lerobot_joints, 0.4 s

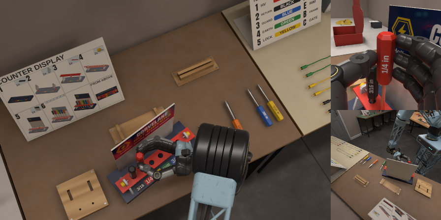R joints -10 53 -10 117 -102 -100 99, 528 277 1025, -30 95 0, 95 30 0, 23, tips 0 -24 175, 30 22 178, 0 22 177, -30 22 178. Torso joints 558. Base. Camera 207 113 2275, 38 11 -92, 30 -95 1
{"j1.pos": -9.6, "j2.pos": 53.0, "j3.pos": -9.6, "j4.pos": 116.6, "j5.pos": -102.3, "j6.pos": -100.0, "j7.pos": 98.6, "grip.pos": 15, "thumb_x.pos": 0.0, "thumb_y.pos": -24.3, "thumb_z.pos": 175.2, "index_x.pos": 30.3, "index_y.pos": 21.8, "index_z.pos": 177.6, "middle_x.pos": 0.0, "middle_y.pos": 21.8, "middle_z.pos": 177.4, "ring_x.pos": -30.3, "ring_y.pos": 21.8, "ring_z.pos": 177.5, "t1.pos": 558.2, "forward.pos": 0.0, "left.pos": 0.0, "turn_left.pos": 0.0}

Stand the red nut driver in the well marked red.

{"j1.pos": -9.0, "j2.pos": 57.3, "j3.pos": -9.3, "j4.pos": 114.5, "j5.pos": -102.5, "j6.pos": -99.7, "j7.pos": 96.9, "grip.pos": 5, "thumb_x.pos": 0.0, "thumb_y.pos": -3.1, "thumb_z.pos": 166.6, "index_x.pos": 30.3, "index_y.pos": 10.1, "index_z.pos": 173.7, "middle_x.pos": 0.0, "middle_y.pos": 11.1, "middle_z.pos": 173.7, "ring_x.pos": -30.3, "ring_y.pos": 10.1, "ring_z.pos": 173.7, "t1.pos": 558.3, "forward.pos": 0.1, "left.pos": 0.0, "turn_left.pos": 0.0}
